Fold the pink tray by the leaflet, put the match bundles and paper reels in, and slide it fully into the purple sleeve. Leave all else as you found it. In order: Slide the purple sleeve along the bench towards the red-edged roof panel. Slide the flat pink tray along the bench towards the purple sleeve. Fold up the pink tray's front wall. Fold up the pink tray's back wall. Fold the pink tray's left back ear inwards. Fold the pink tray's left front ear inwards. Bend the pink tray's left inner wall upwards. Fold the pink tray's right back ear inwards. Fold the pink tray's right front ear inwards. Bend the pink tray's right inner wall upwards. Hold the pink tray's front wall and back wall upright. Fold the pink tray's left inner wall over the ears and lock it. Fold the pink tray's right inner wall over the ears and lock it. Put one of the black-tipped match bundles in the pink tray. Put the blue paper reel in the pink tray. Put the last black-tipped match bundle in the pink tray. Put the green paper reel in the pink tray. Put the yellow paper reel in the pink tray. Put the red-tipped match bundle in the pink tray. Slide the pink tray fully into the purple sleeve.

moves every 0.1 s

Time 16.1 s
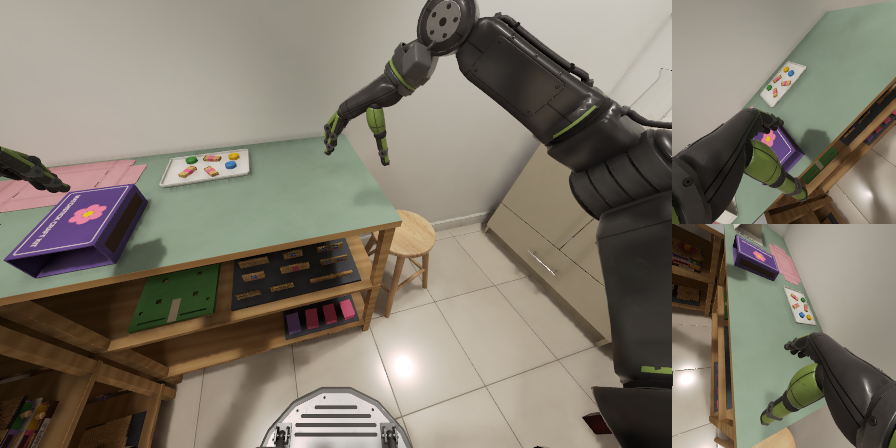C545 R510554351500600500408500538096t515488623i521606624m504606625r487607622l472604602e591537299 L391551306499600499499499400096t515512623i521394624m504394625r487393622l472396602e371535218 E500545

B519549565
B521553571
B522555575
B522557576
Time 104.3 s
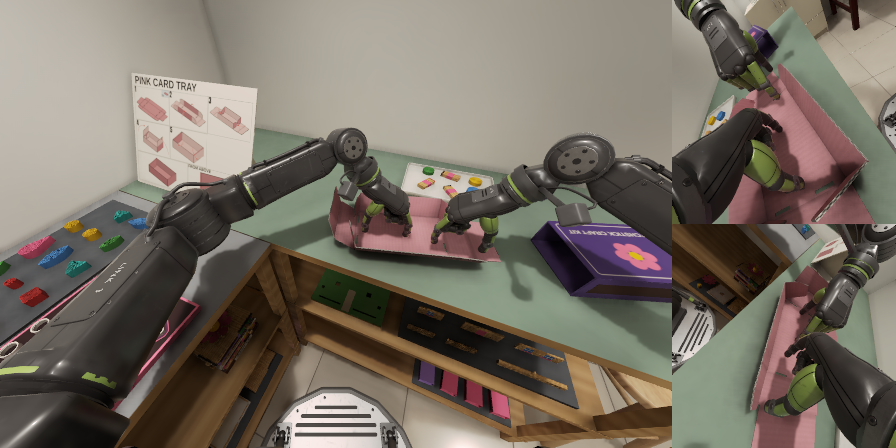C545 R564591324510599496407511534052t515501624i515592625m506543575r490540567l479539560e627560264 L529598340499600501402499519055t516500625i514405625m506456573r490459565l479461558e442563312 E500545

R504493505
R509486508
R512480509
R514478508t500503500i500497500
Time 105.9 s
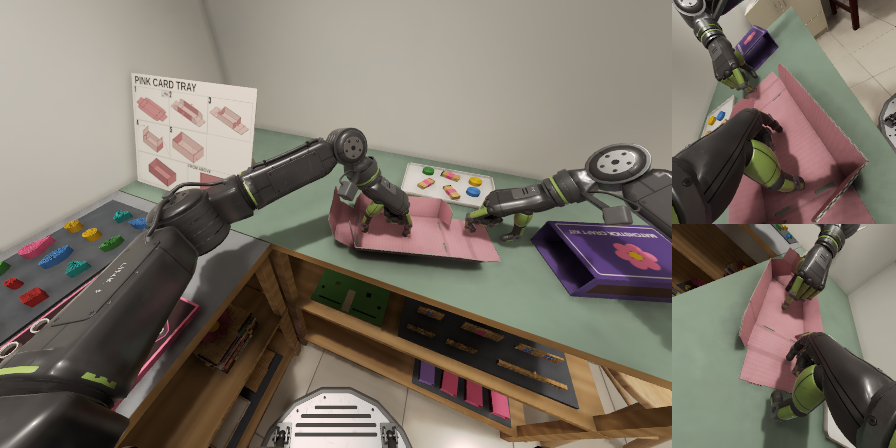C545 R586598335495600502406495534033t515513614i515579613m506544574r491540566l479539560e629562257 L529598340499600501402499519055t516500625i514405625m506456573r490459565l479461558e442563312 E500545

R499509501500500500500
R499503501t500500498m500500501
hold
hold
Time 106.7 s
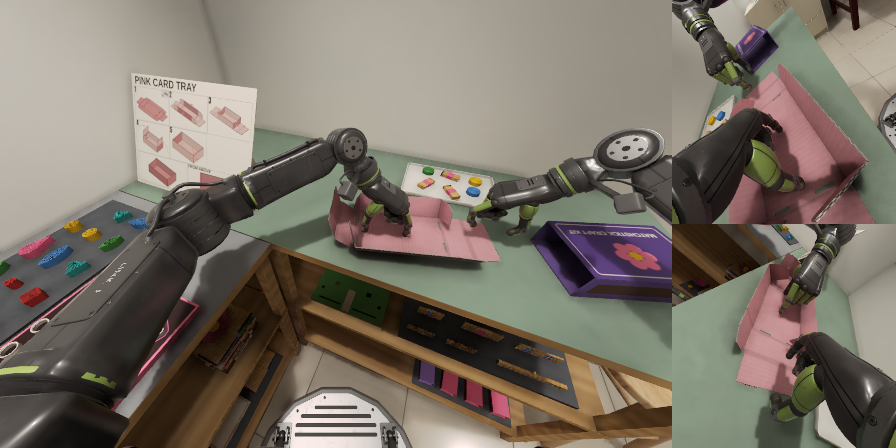C545 R586589334499600500406499533040t515510615i515585617m506543575r491540566l479539560e628560259 L529598340499600501402499519055t516500625i514405625m506456573r490459565l479461558e442563312 E500545

R496472485498499495500t500497505i500503505
R493484472499499495500i500503505
R493494463499499496500t502496507i500502505
R492499459498498496500t500497505i500503504
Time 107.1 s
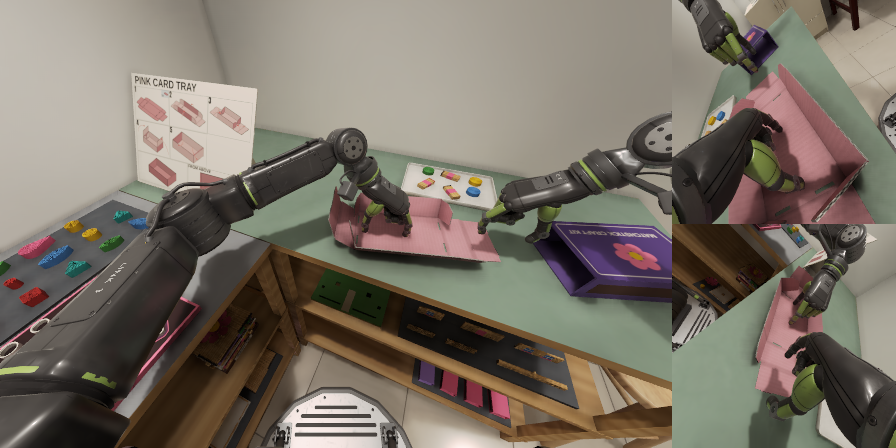C545 R584583321506600499405506532046t516505622i515589623m506543575r491540566l479539560e631557253 L529598340499600501402499519055t516500625i514405625m506456573r490459565l479461558e442563312 E500545

R492502459498498496500t498496504i500503503
R492506464498499496500t499497501
R495517477
R498524492t501499500
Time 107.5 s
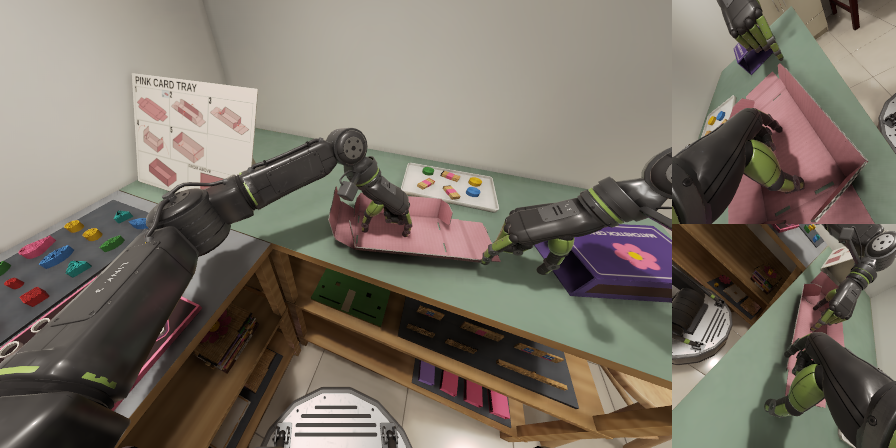C545 R582588307511599497405511530051t515502624i515592626m506543575r491540566l479539560e633553241 L529598340499600501402499519055t515500625i513405625m506456573r490459565l479461558e442563312 E500545

R501517508t500499500 L497517500
R502506520
R502501525
R502500524
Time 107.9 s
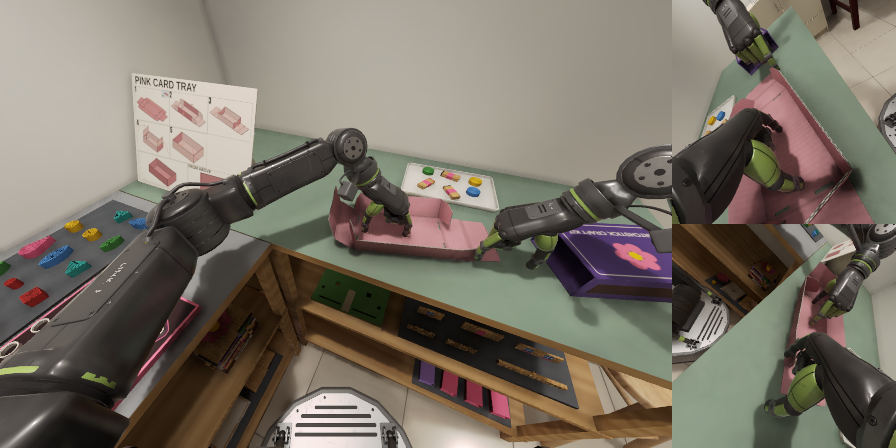C545 R583591315510599497405510530051t515501624i515592626m506543575r491540566l479539560e632556245 L529598340499600501402499519055t515500625i513405625m506456573r490459565l479461558e442563312 E500545

R500500524
R497500526
R492499526i500501499e493505525
R486499523e492503525
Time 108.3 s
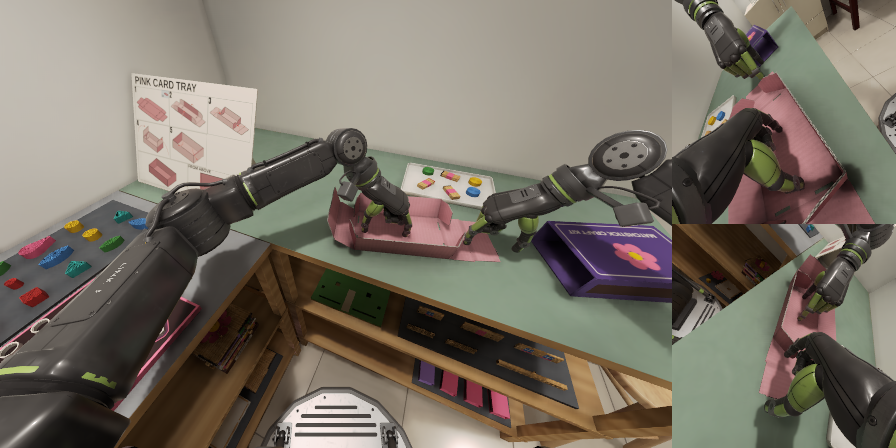C545 R581591325510599497405511530051t515501624i515591625m506543575r491540566l479539560e630559256 L529598340499600501402499519055t515500625i513405625m506456573r490459565l479461558e442563312 E500545

R481500519e492504522
R477500513e492503520
R476499507500500500500i500501500
R476500501
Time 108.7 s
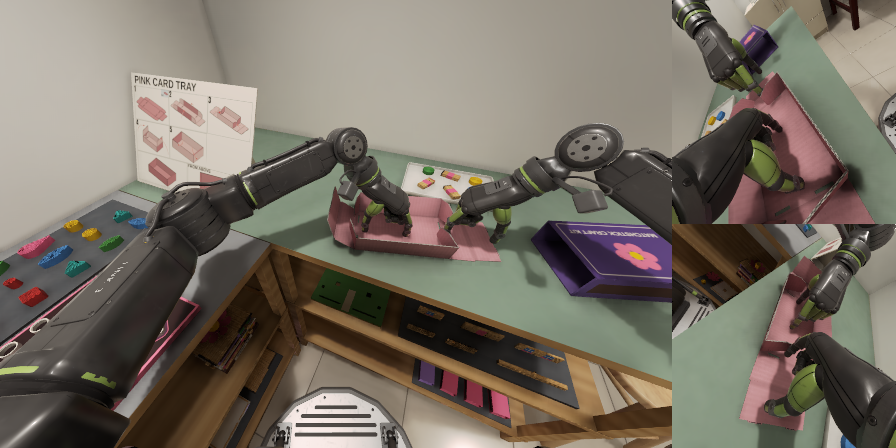C545 R571591330511599497405511530052t515501624i515592625m506543575r491540566l479539560e626560264 L529597340499600501402499519055t515500625i514405625m506456573r490459565l479461558e442563312 E500545

R479500497
R482500494
R486500493
R490500493
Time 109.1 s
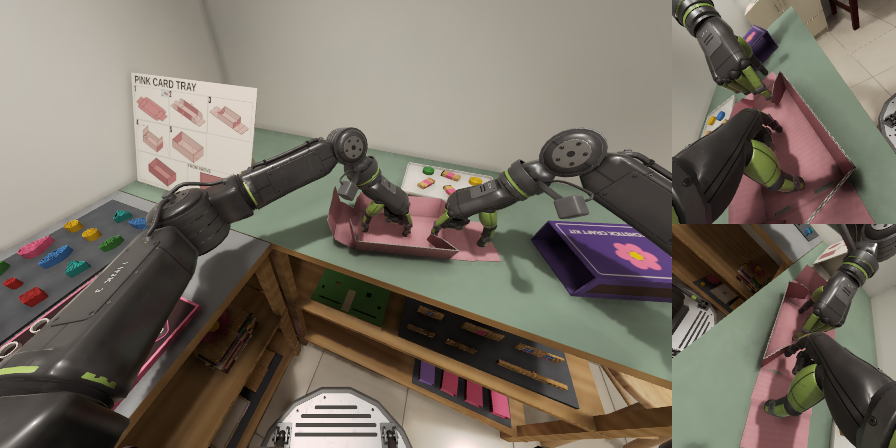C545 R564591327511599497405511530052t515501624i515593625m506543575r491540566l479539560e625560266 L529597340499600501402499519055t515500625i514405625m506456573r490459565l479461558e442563312 E500545

R495500496
hold
hold
hold
R500499502
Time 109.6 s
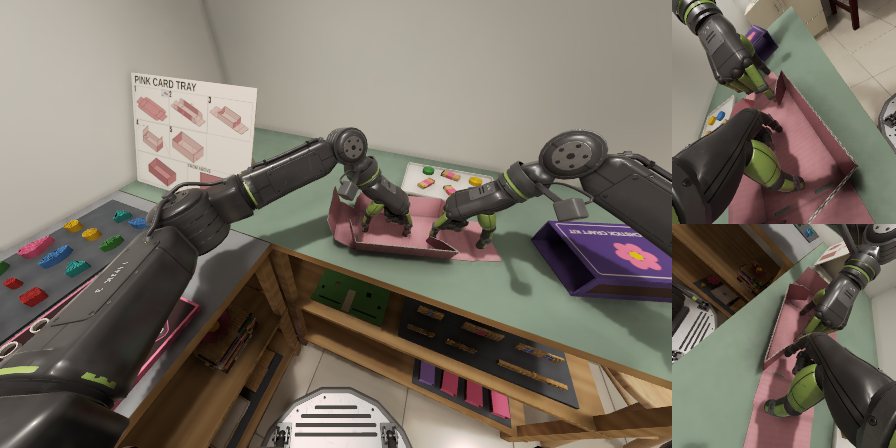C545 R564591326511599497405511530052t515501624i515593625m506543575r491540566l479539560e626560266 L529597340499600501402499519055t515500625i514405625m506456573r490459565l479461558e442563312 E500545

R504493505
R508486508
R511480509i500499500
R514479508t500502500i500497500
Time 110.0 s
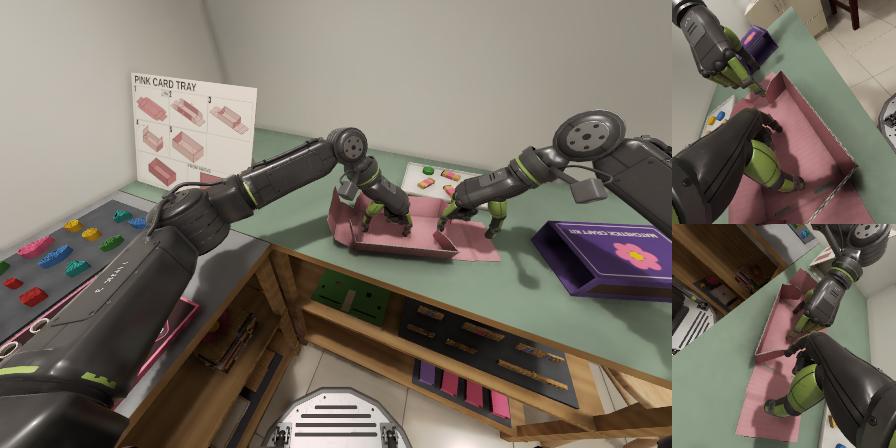C545 R567586328510599497405511530052t515501624i515593625m506543575r491540566l479539560e625559267 L529597340499600501402499519055t515500625i514405625m506456573r490459565l479461558e442563312 E500545

R517487509500500502500
R520499511501500503500t500503498i500496496
R522504511501500504500t500505498i500497500
R521506511501500504500t500508500i500493500m500500498r500501499l500500499
